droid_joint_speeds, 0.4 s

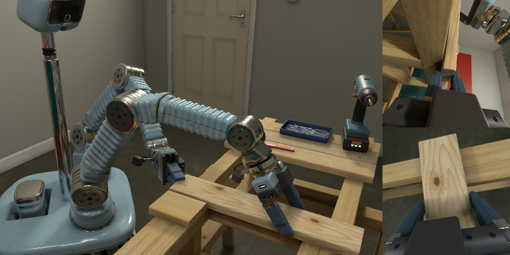R joints 2 17 -41 70 -7 48 5, 518 -644 799, 41 -41 -82, -71 -71 0, 94. L joints -51 47 14 104 150 39 -86, 303 -419 791, 9 -100 0, 0 0 100, 22. Torso joints 255. Camera 104 -1249 1303, 25 89 -38, 96 -26 2

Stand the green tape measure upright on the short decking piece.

[0.00, 0.00, 0.00, 0.00, 0.00, 0.00, 0.00, 0.00, 0.00, 0.00, 0.00, 0.01, 0.01, 0.01, 0.00, 0.53, 0.000]
